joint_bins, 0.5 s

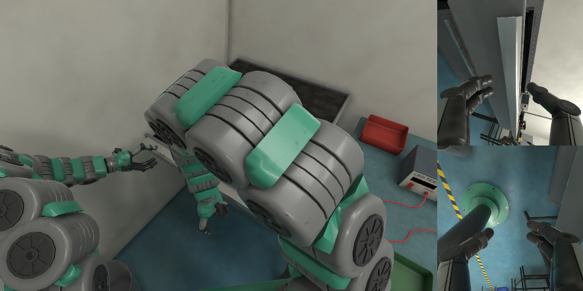R joints -31 10 -10 34 32 10 52, 359 -35 57, -12 -13 -98, 73 -68 0, 55, tips 0 -36 145, 12 36 146, -12 36 146. L joints 8 19 27 24 45 20 27, 651 188 103, 44 -86 -27, 12 -25 96, 56, tips 0 37 145, 12 -36 146, -12 -36 147. Camera 29 -9 794, 68 -8 -73, -11 -99 0

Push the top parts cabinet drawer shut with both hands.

133 128 128 127 126 128 126 111 128 128 128 128 128 128 128 128 128 113 129 128 125 140 128 133 105 128 126 128 128 130 128 128 131 128
